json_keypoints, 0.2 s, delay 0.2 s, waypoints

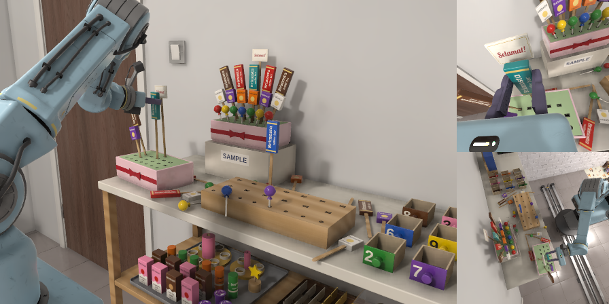R 676 334 250, 98 -11 -19, -11 -99 1, 31. Base. Camera -96 -557 391, 76 60 -25, 62 -78 1
{"arm": {"points": [559.2, 346.6, 272.8, 678.9, 359.2, 249.5, 673.5, 308.5, 250.1]}, "base": [0.0, 0.0, 0.000]}

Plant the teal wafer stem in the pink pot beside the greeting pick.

{"arm": {"points": [559.5, 346.6, 243.5, 678.9, 356.1, 220.1, 674.1, 311.5, 220.6]}, "base": [0.0, 0.2, 0.000]}
